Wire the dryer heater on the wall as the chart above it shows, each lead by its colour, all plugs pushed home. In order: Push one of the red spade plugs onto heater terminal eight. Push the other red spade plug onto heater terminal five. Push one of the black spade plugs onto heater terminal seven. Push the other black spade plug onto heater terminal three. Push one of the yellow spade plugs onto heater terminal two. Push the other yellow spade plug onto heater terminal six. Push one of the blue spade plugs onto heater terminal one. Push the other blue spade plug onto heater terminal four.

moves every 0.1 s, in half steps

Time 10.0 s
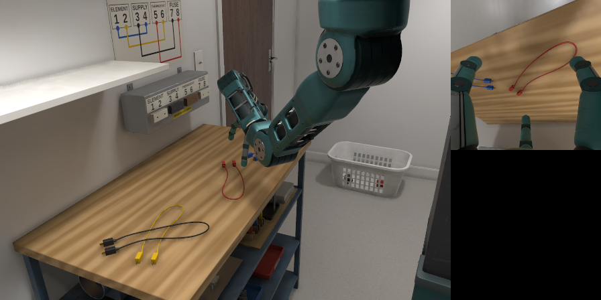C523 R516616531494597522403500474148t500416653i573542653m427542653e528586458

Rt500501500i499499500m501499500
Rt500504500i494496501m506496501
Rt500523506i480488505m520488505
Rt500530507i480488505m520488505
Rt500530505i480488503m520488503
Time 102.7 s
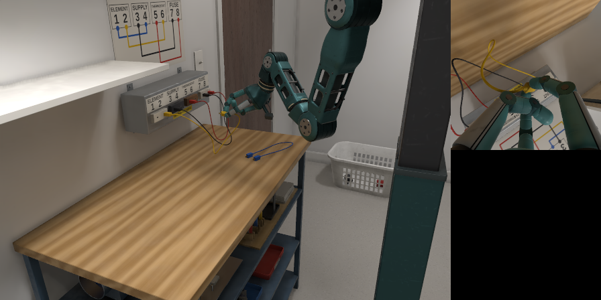C523 R500597570415553506448420470024t500530606i514508650m487508650e565592513

R503458608493536511500
R495466610487536506500
R483476611482538501500
R472486610478538496500
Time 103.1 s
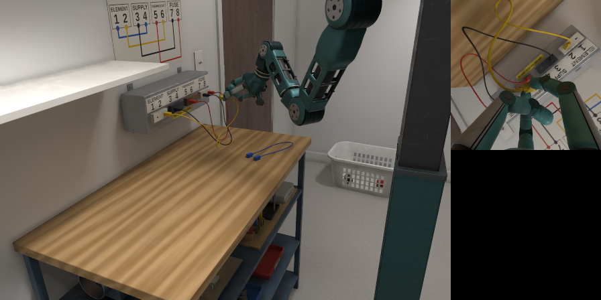C523 R499591595417551523446416494024t500530606i514508650m487508650e560585529

R456498605476538490500
R443506594472538483500
R436510571472534477500
R436514550476530476500
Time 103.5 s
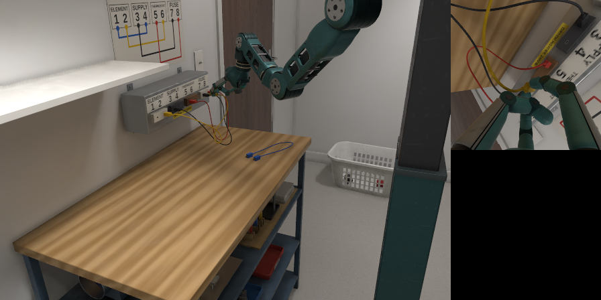C523 R487593614432567531438426525024t500530607i514508650m487508650e547569546

R443522532487518485500
R454528520496506493500
R470526513
R481516508
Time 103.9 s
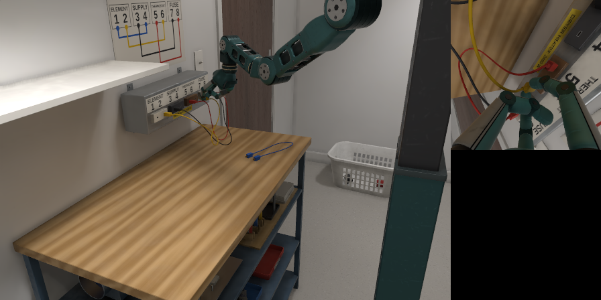C523 R479598619438571532436430532024t500530606i514508650m487508650e539558551

R490508503
R496502499
hold
hold
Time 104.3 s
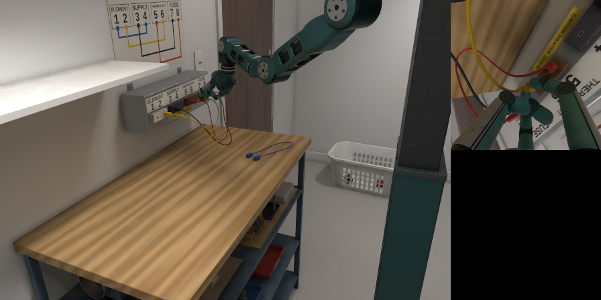C523 R478598619438571532436430532024t500530607i514508650m487508650e538557552

hold
R494500502498502499500
R487500504
R487498504498500499500
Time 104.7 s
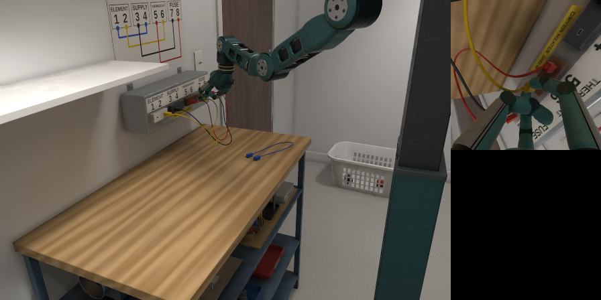C523 R476598619438572531436431533024t500530606i514508650m487508650e537555553

R490500503
R490498503
R489498503
R489500505
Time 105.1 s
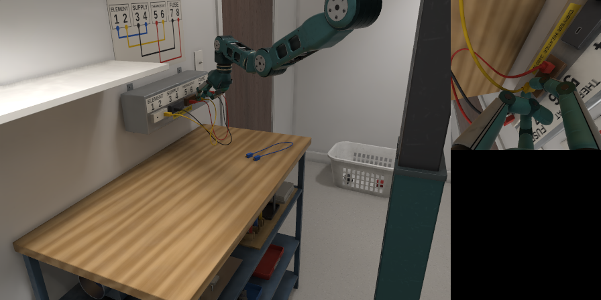C523 R474598620439573531435431533024t500530606i513508650m487508650e535552554

R487500506
R487500506
hold
hold
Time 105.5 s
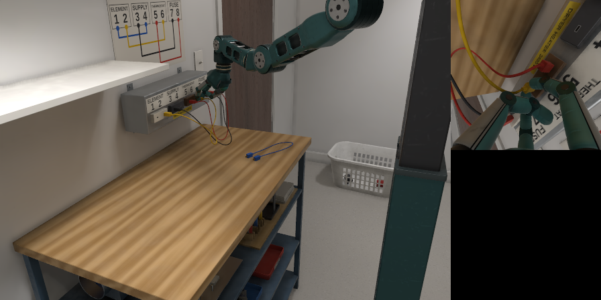C523 R474598621439573531435431533023t500530607i513508650m487508650e534550555

hold
hold
R489502503501502504500
R483504507502502508500
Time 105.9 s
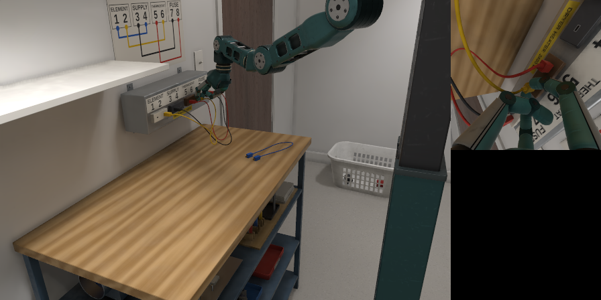C523 R473598621438572531437430534023t500530606i513508650m487507650e534550554

R480504510
R478502511
R474502512
R483504507
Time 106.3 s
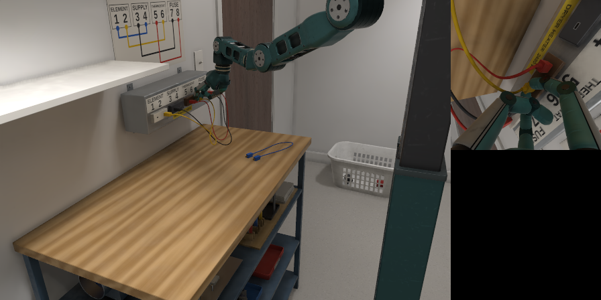C523 R472598621437571532438429534023t500530607i514508649m487507649e534548555

R495504504500500500500t500500498
R494502502500500500500
hold
R492502502
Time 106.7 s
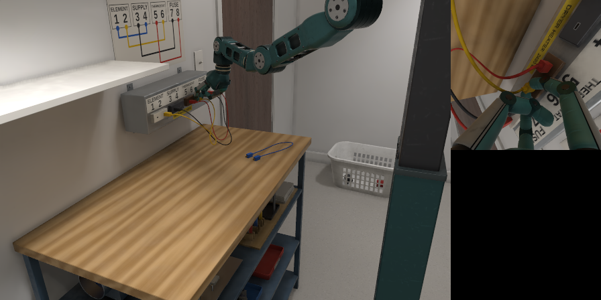C523 R472598621437571532438429534023t500530605i514508649m487507649e534550555

hold
hold
hold
R492500502502500501500t500500502i490494494m510495494
Ri508505498m492505498
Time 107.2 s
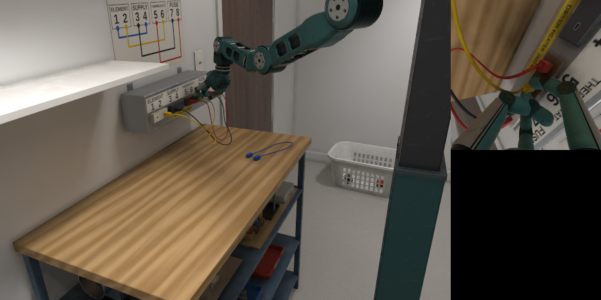C523 R472598621437570532438429533024t500530605i514508649m487507649e534550554

hold
Rt500500499i508505498m492505498
Rt500499498i509505501m489506501
Ri504502503m495503503
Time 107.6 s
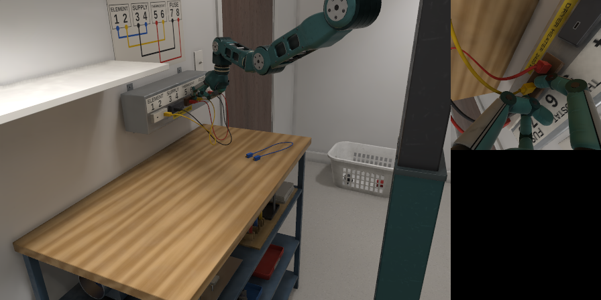C523 R471599622436570532438429533037t500529605i522513647m478513647e534550554

Ri499500504m500500504
Ri494497502
Rt500501501i492495502m503498502
Ri498499502
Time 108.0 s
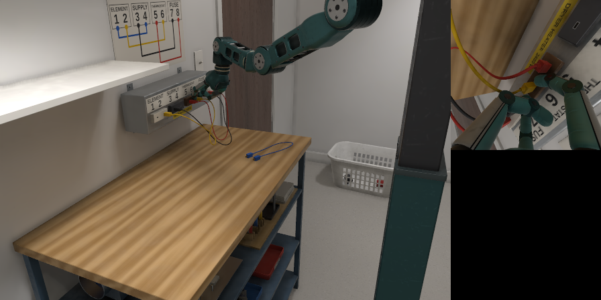C523 R471598621436570532438429533035t500529605i520511651m477513651e534550554

Rt500501502i502501502
R499500498m500500501
R501500498i504503500m500500501
R509498495i506503500
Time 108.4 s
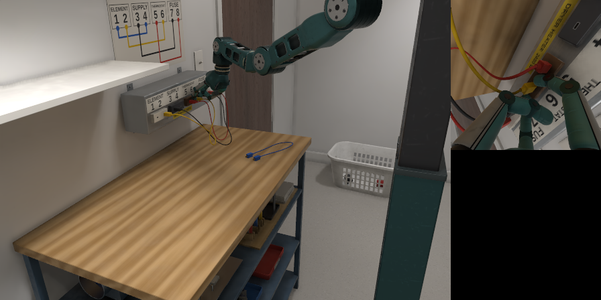C523 R472598621436570532438429533037t500530607i521512652m478513652e534551554

R513496494
R509498495i501500500
Ri498499500
hold
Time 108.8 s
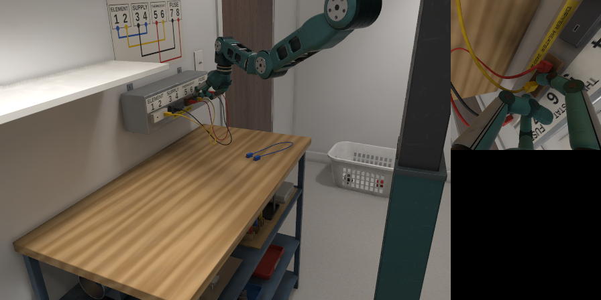C523 R473598620436570532438429533039t500530607i524514652m478513653e536553553

Ri498499500
R502498499
R505498496
R524494489
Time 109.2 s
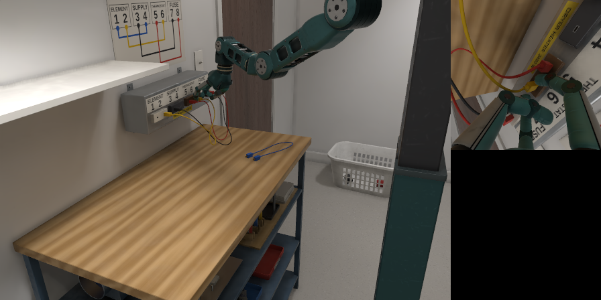C523 R474598620436570532438429533037t500530607i522513652m478513653e536554553

R544490479
R564492470504492505500
R581496463507482510500
R591502454514472512500
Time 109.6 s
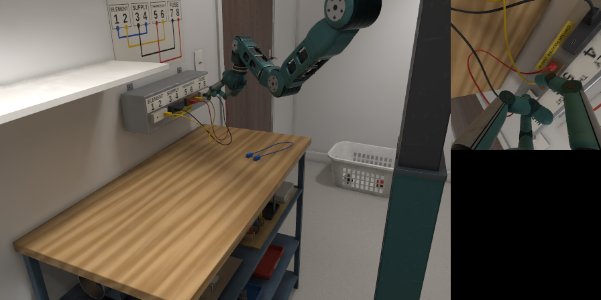C523 R489596613431566530439425525037t500530607i522513652m478513653e546567547

R593508449521464515500
R592514452526460511500
R588522459530460502500
R580536474525460493500
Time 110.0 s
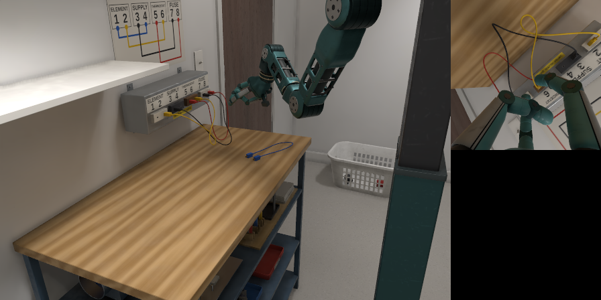C523 R508600603421558520440420491037t500530607i522513652m478513653e561582536

R575552486519460486500
R568558482509458487500
R559558468497456489500
R548554459489454491500
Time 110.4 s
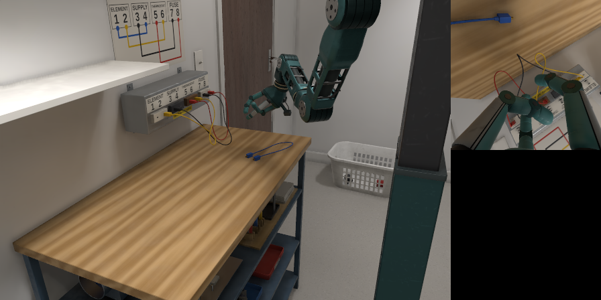C523 R521610598423563500439426471037t500530607i522513652m478513653e568585533

R537550456484452494500
R525548457482452495500
R517550459481452493500
R513558467483456491500
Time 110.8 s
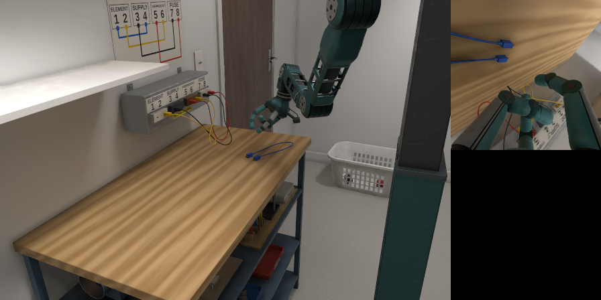C523 R528623587433564461450423460037t500530607i522513652m478513653e569582537

R508568472485462492500
R504562478490474495500
R502546487495488497500
R501526496499496498500
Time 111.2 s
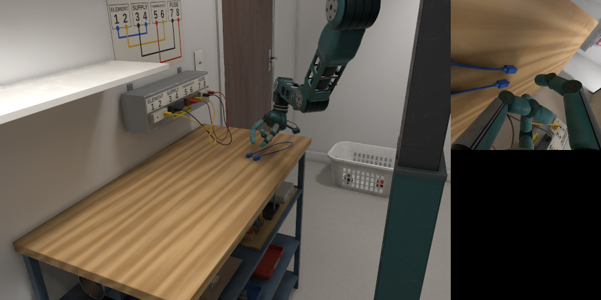C523 R529635582443562446455422457037t500530607i522513652m478513653e567579541

R502510499
hold
hold
R501516502502502499500
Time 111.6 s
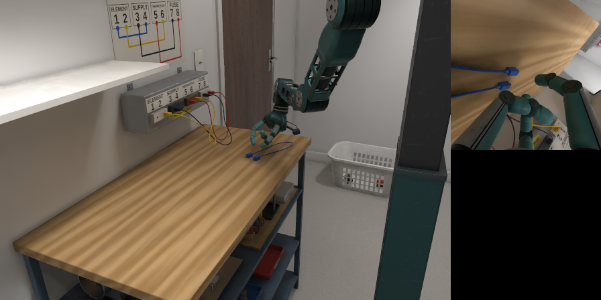C523 R529636582443563447454422457037t500530607i522513652m478513653e567579541

R501532502504504501500
R501544502504506501500
R501550502504506501500
R501540502
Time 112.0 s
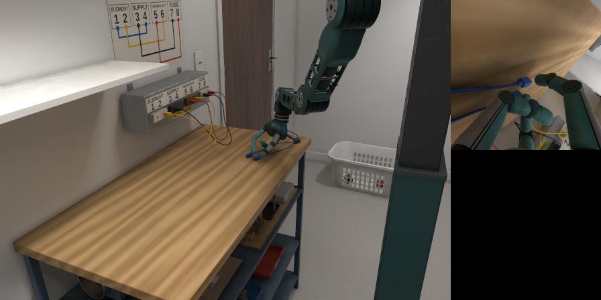C523 R529646583441564450454423456037t500530607i522513652m478513653e567580541

R500524500
R500512500
R500504500501500498500
hold
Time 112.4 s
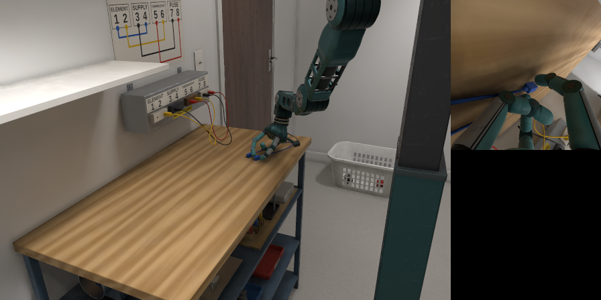C523 R529648583442565451453424456037t500530607i522513652m478513653e567579541

hold
Ri492495500m508495500
Ri485491494m516491494
Ri483490491m518490491
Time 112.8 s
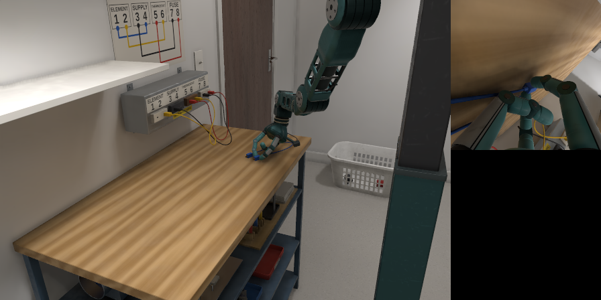C523 R529648583442565451453424456027t500530607i516509652m485509652e567579541

Ri483490490m517490490
Ri484491489m516491489
Ri484491489m516491489
hold
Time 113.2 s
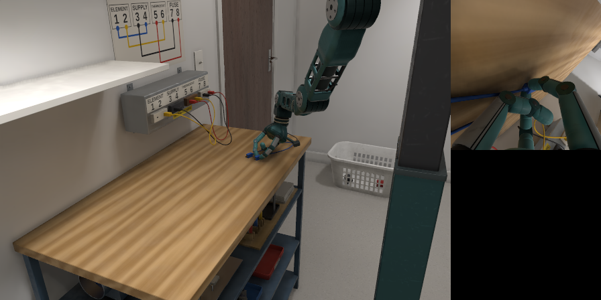C523 R529648583442565451453424456021t500530607i512507649m489506649e567579541

Rm516491489
Rt500499498
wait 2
R500488500
R499474496
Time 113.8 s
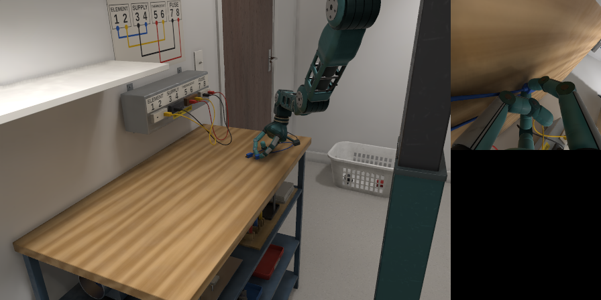C523 R529646583442565451453424456020t500529605i512507648m489506649e567580541

R491466469
R481466437499502498500
R470474407499504496500
R463486390498504494500
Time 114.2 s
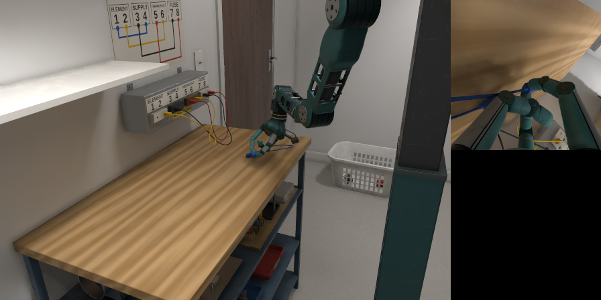C523 R525640568442566453450425457020t500529605i512507648m489506649e567587527

R463494382498504494500
R463496382498504494500
R463496384499504496500
R464496386499504496500
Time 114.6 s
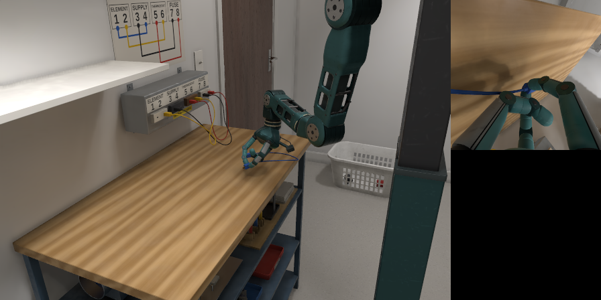C523 R517639543444569455445428458020t500529605i512507648m489506649e570594506

R463496384499504496500
R463498384499506498500
R463498384499506498500
R464498386502506499500
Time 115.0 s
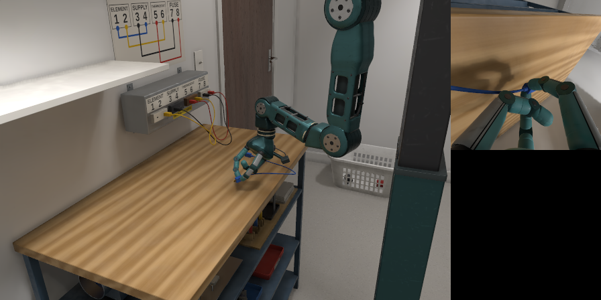C523 R508638518444572458441430460020t500529605i512507648m489506649e577596492

R464498386502504499500
R464498386500504500500
R462498386500506500500
R462498386501506502500
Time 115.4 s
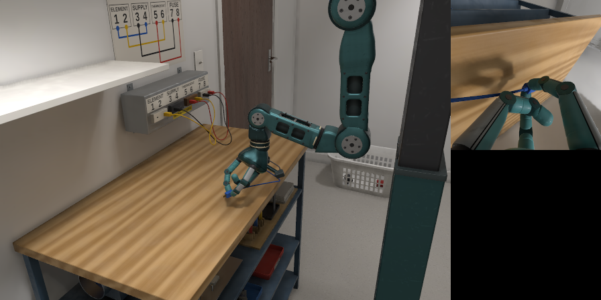C523 R500638493443573462438432461020t500529605i512507648m489506649e584595489

R461498384501506502500
R461498384499506502500
R461498384499506502500
R461496384499506502500
